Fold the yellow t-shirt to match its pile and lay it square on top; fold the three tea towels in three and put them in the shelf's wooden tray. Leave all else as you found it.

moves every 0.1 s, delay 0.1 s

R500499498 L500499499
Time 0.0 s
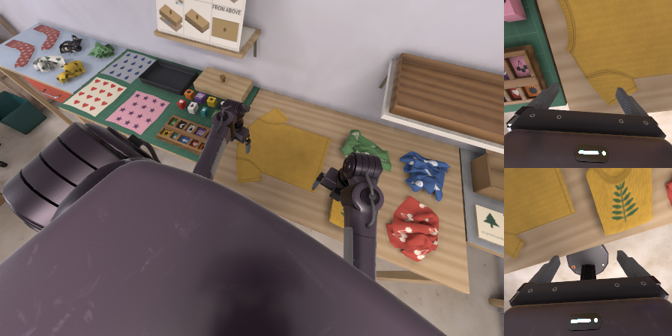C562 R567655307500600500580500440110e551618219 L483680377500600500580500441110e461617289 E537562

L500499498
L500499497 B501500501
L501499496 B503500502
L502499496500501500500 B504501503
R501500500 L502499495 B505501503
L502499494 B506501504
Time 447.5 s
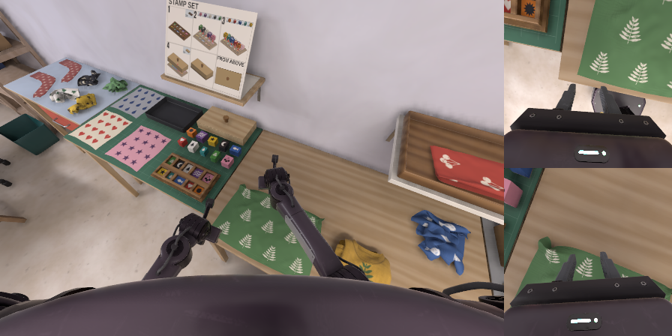C555 R520686358500593538600500501046e553619254 L460686307500597524593509465046e426615212 E500555

R499501498500502500500 L504501497
R498503497500504500500 L508503496500501499500
R498504497500506501500 L511505495499502499500
R498506497499507501500 L514506494499502499500
R497507497499508500500 L516507494499502499500
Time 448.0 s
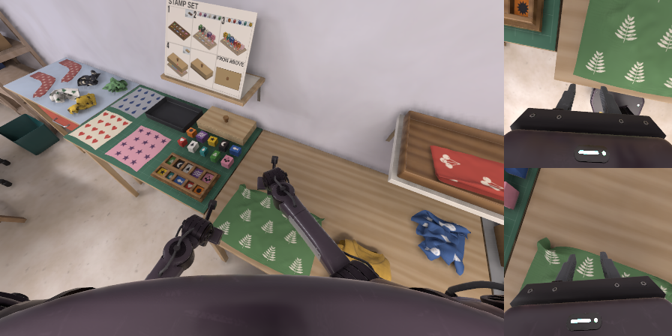C555 R520687357502593537600500495046e557619256 L463687306501597523593508463046e426615212 E500555

R497507497500509500500 L517507493499502499500
R498507496500510500500 L518507493500502499500
R497508495499510500500 L518508493500503498500
R496508496499510500500 L518509492499503498500
R497508496499510500500 L519508492499502498500
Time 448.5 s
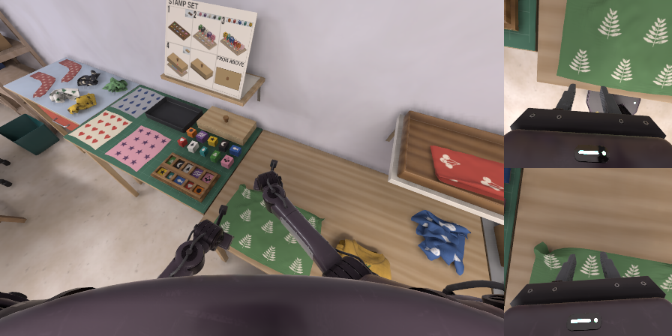C555 R518692356508593535598500478046e553618259 L472692303504597522591505459046e426616215 E500555

R497507496500509500500 L518508493499502499500
R497507496500509500500 L517507493499502499500
R498507497499509500500 L516507493499502499500
R497506497499508500500 L515506493499502499500
R498505497500507500500 L512505495499502499500
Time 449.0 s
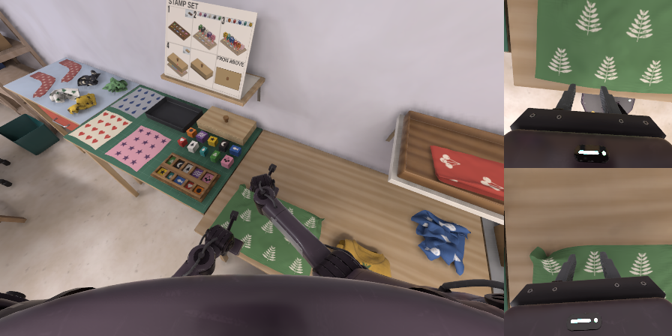C555 R516696354514594532592500461046e548617262 L482696299508598520590502456046e428617217 E500555

R498504497500505501500 L511504496500502499500
R500502498500503500500 L507502497500501499500
R501500498500501500500
L500500498
R500499499
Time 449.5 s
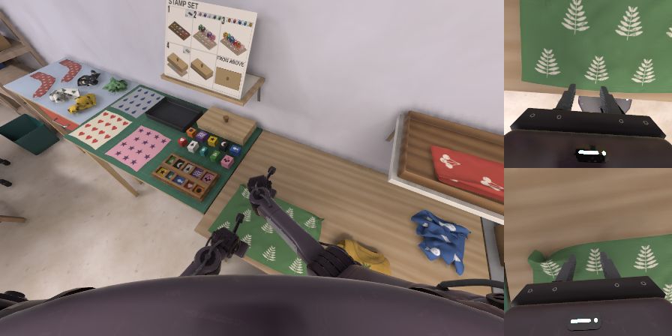C555 R515698354516594530588500453046e545616263 L486698298510598518588500453046e430617218 E500555

hold
R500501500 L501501500
R501504500 L501504500
R501506500e501498505 L502506501
R501507500e502497506 L502507501
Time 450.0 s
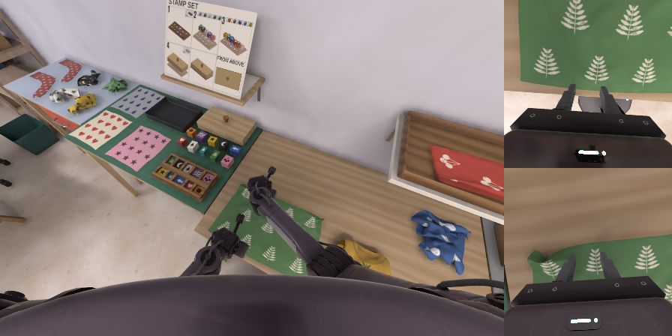C555 R515699354516594530589500454046e545616263 L486699298510598518589500453046e431618218 E500555

R502507501e500497507 L502508500
R502508500e499497507 L502508500
R501508501e498497506 L502508501
R501507501 L502508501
R501506500 L502507500
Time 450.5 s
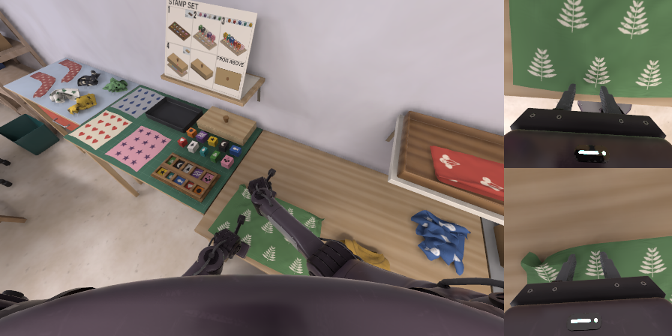C555 R516704355516594530589500454046e545614266 L487704299510598518589500453046e432618220 E500555

R501505500 L502505500
L501503500
hold
hold
R501501499500500500495 L500501499500500500495
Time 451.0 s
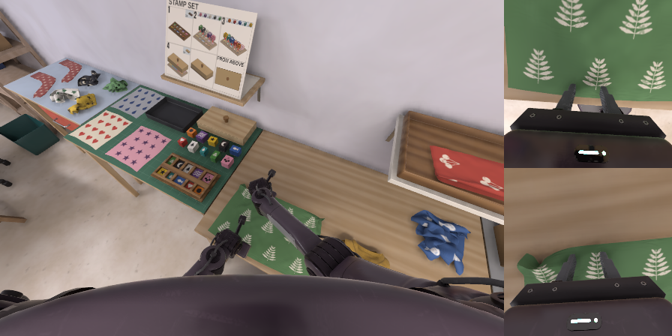C555 R516706356516594530589500454046e544614268 L488706300510598518589500453046e433619221 E500555

hold
hold
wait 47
R501501499500500500495 L500501499500500500495
hold
hold
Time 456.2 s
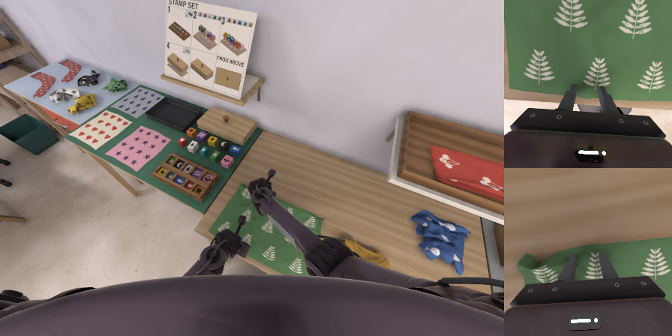C555 R516706356516594530589500453041e544614268 L488706299510598519589500453041e433619221 E500555

hold
L500501499500500500497
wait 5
L500501499500500500503
hold
hold
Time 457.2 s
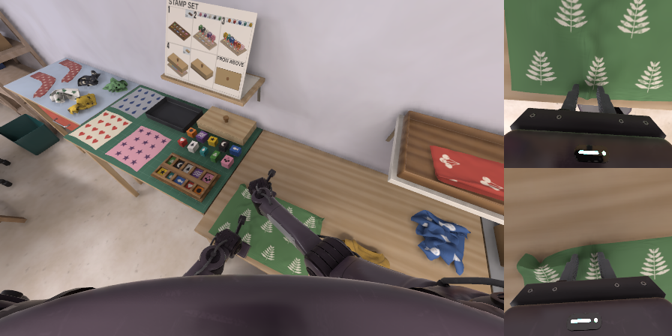C555 R516706356516594530589500453036e544614268 L488706300510598519589500453034e433619221 E500555

hold
L500501499500500501497
hold
hold
hold
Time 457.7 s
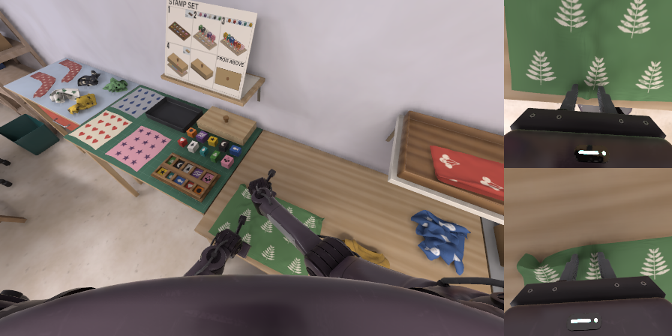C555 R516706356516594530589500453036e544614268 L488706300509598519589500453034e433619221 E500555

hold
hold
hold
L500501498500500500503
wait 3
L500501499500500500497
hold
hold
L500501499500500500509
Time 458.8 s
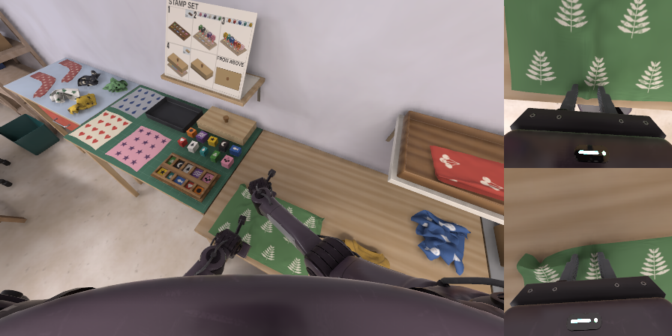C555 R516706356516594530589500453036e544614268 L488706299510598519589500454037e433619221 E500555

hold
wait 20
R501501499500500500495 L500501499500500500495
hold
hold
hold
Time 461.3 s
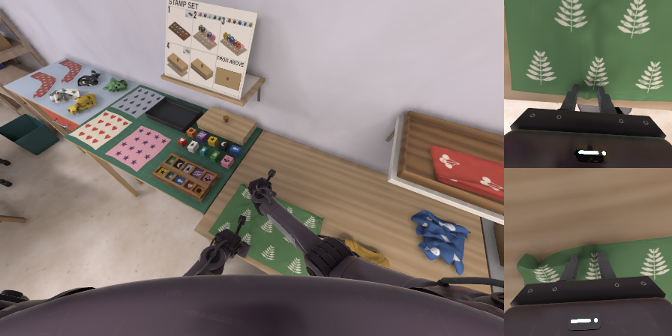C555 R516706356516594530588500453036e544614268 L488706300510598519589500454035e433619221 E500555

L500501498
R501501499500500500497
hold
hold
R501501499500500500497 L500501498499500500495
